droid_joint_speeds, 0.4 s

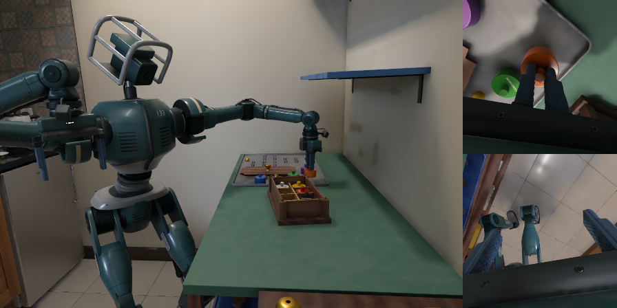R joints 115 62 -86 114 -68 109 -125, 372 -272 270, 0 0 -100, 0 -100 0, 110. L joints 76 102 -84 82 94 -83 -132, 280 660 74, 0 0 -100, 93 -38 0, 14. Torso joints 311. Base. Camera 1141 -403 443, -78 58 -22, 60 79 -5

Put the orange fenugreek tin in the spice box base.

[0.00, 0.00, 0.00, 0.00, 0.00, 0.00, 0.00, 0.00, 0.09, -0.14, 0.40, 0.52, -0.07, -0.47, 0.52, 0.91, 0.000, 0.000, 0.000, 0.000]
